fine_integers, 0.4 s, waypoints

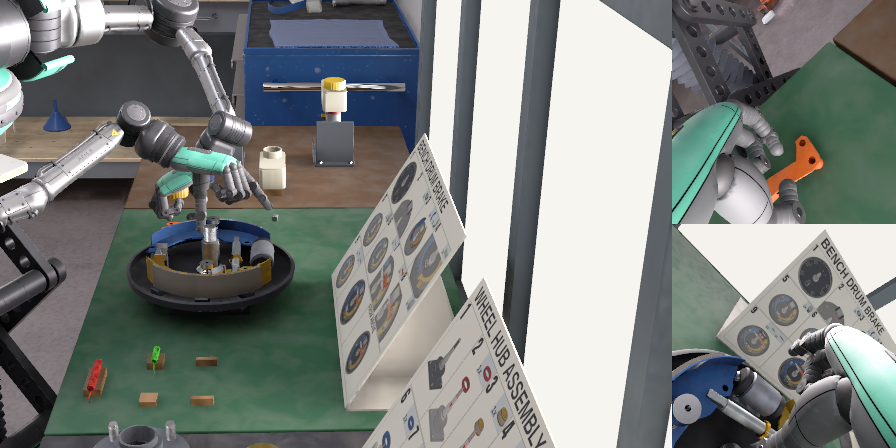R 498 144 139, 39 -3 -92, 82 47 33, 71, tips 15 -12 123, 15 105 124, 6 42 77, -10 41 66, -21 39 59. L 283 296 23, 1 0 -100, 93 38 1, 14, tips 17 -26 106, 18 -67 107, 7 -44 74, -10 -40 66, -21 -39 59. Base. Camera 1338 -1214 800, -40 83 -39, 90 44 2
49797,14388,13866,14360,23688,2546,7090,1511,-1195,12310,1506,10546,12368,608,4244,7671,-982,4061,6581,-2096,3936,5946,28306,29587,2334,17493,25975,44,1396,1671,-2637,10617,1751,-6699,10750,658,-4368,7409,-1000,-4026,6588,-2107,-3882,5927,0,0,0

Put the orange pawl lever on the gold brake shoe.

49799,14387,13866,14361,23688,2551,7125,1535,-1209,12352,1487,10566,12358,626,4315,7447,-985,4054,6520,-2070,3939,5957,28220,29583,1450,17494,25975,46,1393,1679,-2519,10641,1741,-6701,10727,616,-4293,7359,-1007,-4036,6567,-2128,-3868,5985,0,7,-2
